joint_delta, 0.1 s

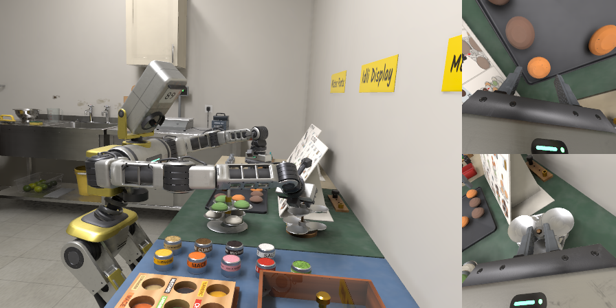R joints 96 16 -96 39 -35 61 -65, 656 -30 101, 21 79 -58, 97 -25 0, 20. L joints 102 68 -89 100 -84 101 -84, 428 356 61, 0 0 -100, -89 45 0, 66. Torso joints 271. Base. Camera 711 -1140 441, -26 95 -17, 96 27 4

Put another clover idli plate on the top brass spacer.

R540493511481501553515480 B500500500
